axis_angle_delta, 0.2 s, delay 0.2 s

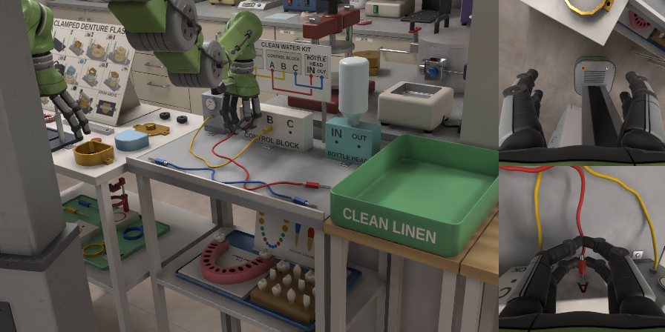R 625 -221 906, -7 8 -99, 42 91 5, 0, tips 19 -3 145, 18 6 146, -18 10 146, -18 -11 145. L 358 149 988, 0 0 -100, 0 -100 0, 126, tips 18 74 147, 18 -74 147, -18 -74 147, -18 74 147. Base. Camera -804 -604 1459, 88 22 -41, 22 -97 -5

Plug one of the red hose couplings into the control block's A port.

right position: 1.3 -0.7 0.7; rotation: -0.40 -0.92 0.02 1.2; thumb: -0.1 4.2 -3.8; index: 0.0 -5.4 -6.0; middle: 0.0 -5.5 -5.7; ring: 0.0 5.4 -5.5
left position: 0.1 0.0 0.0
base: 0.0 0.0 0.0
